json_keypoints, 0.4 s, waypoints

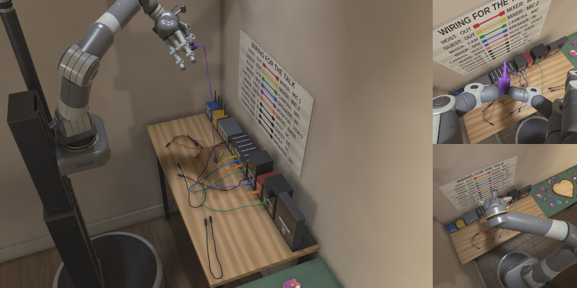R 558 30 689, 63 -19 -76, -46 -87 -17, 12, tips 0 -20 159, 30 107 171, 0 15 160, -30 101 174. Base. Camera 155 -1349 1382, 26 72 -64, 94 -35 -1
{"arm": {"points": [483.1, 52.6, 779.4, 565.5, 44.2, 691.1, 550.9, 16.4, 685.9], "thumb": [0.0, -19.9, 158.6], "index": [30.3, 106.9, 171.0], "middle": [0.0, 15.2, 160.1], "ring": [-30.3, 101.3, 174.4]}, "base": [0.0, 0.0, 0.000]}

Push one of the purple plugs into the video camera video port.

{"arm": {"points": [495.9, -45.8, 768.9, 575.0, -70.2, 681.4, 560.5, -81.8, 673.9], "thumb": [0.0, -3.4, 148.1], "index": [30.3, 108.2, 170.4], "middle": [0.0, -9.8, 143.1], "ring": [-30.3, 107.6, 170.7]}}
